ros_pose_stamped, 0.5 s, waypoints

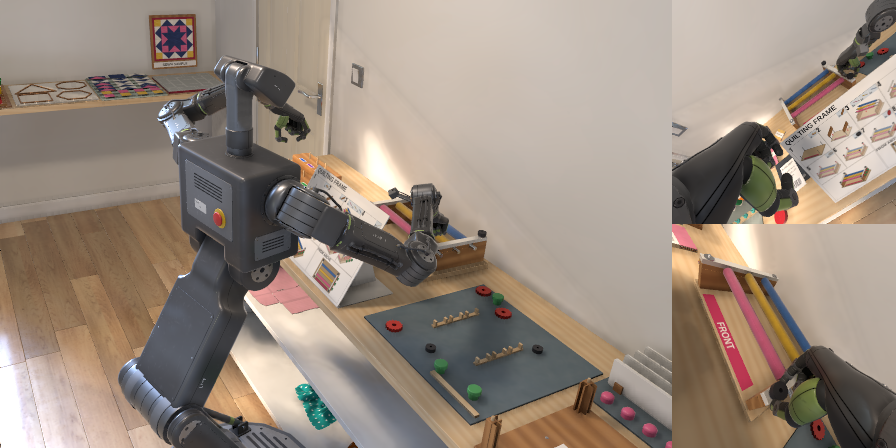R 612 -127 927, 0 0 -100, 96 29 0, 13, tips 15 27 125, 15 65 125, 7 45 70, -10 41 62, -22 41 56. L 400 268 1168, 0 -1 -100, -96 27 0, 16, tips 17 -26 107, 17 -69 108, 6 -44 74, -10 -40 66, -22 -39 60. Base. Camera -838 -1244 1857, 62 65 -44, 74 -67 6
right_pose: {position: {x: 0.6121, y: -0.1273, z: 0.9269}, orientation: {x: -0.594, y: -0.805, z: 0.000, w: 0.001}}
right_gripper: {position: 0.0130}
right_thumb: {thumb_x: 0.0151, thumb_y: 0.0269, thumb_z: 0.1247}
right_index: {index_x: 0.0153, index_y: 0.0652, index_z: 0.1251}
right_middle: {middle_x: 0.0068, middle_y: 0.0446, middle_z: 0.0705}
right_ring: {ring_x: -0.0098, ring_y: 0.0410, ring_z: 0.0623}
right_little: {little_x: -0.0219, little_y: 0.0409, little_z: 0.0559}
left_pose: {position: {x: 0.4000, y: 0.2684, z: 1.1676}, orientation: {x: 0.604, y: -0.797, z: 0.003, w: 0.003}}
left_gripper: {position: 0.0156}
left_thumb: {thumb_x: 0.0168, thumb_y: -0.0258, thumb_z: 0.1066}
left_index: {index_x: 0.0169, index_y: -0.0689, index_z: 0.1081}
left_middle: {middle_x: 0.0064, middle_y: -0.0438, middle_z: 0.0738}
left_ring: {ring_x: -0.0099, ring_y: -0.0403, ring_z: 0.0660}
left_little: {little_x: -0.0216, little_y: -0.0391, little_z: 0.0599}
base: {forward: 0.0000, left: 0.0000, turn_left: 0.000}

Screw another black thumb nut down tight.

right_pose: {position: {x: 0.6116, y: -0.1260, z: 0.9276}, orientation: {x: -0.595, y: -0.804, z: 0.000, w: 0.001}}
right_gripper: {position: 0.0131}
right_thumb: {thumb_x: 0.0011, thumb_y: 0.0288, thumb_z: 0.1248}
right_index: {index_x: 0.0303, index_y: 0.0648, index_z: 0.1252}
right_middle: {middle_x: 0.0067, middle_y: 0.0446, middle_z: 0.0705}
right_ring: {ring_x: -0.0098, ring_y: 0.0410, ring_z: 0.0609}
right_little: {little_x: -0.0215, little_y: 0.0409, little_z: 0.0556}
left_pose: {position: {x: 0.4001, y: 0.2688, z: 1.1675}, orientation: {x: 0.604, y: -0.797, z: 0.003, w: 0.003}}
left_gripper: {position: 0.0157}
left_thumb: {thumb_x: 0.0167, thumb_y: -0.0258, thumb_z: 0.1066}
left_index: {index_x: 0.0170, index_y: -0.0686, index_z: 0.1082}
left_middle: {middle_x: 0.0065, middle_y: -0.0439, middle_z: 0.0739}
left_ring: {ring_x: -0.0100, ring_y: -0.0395, ring_z: 0.0648}
left_little: {little_x: -0.0206, little_y: -0.0391, little_z: 0.0594}
